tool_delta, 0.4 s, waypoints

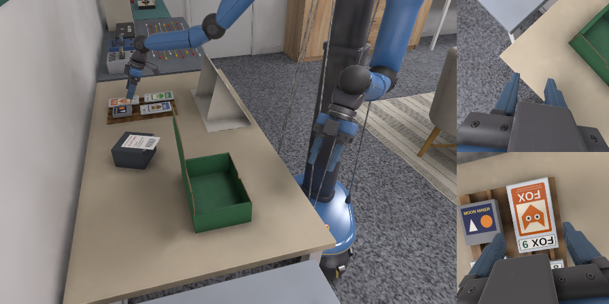R -456 621 1340, -39 91 -10, -25 0 97, 94. L 238 520 667, -32 86 -39, -78 0 63, 42. Base. Camera 1492, -1 58 81, 100 1 0

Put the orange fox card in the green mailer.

R485504534 L500500500 B500500500
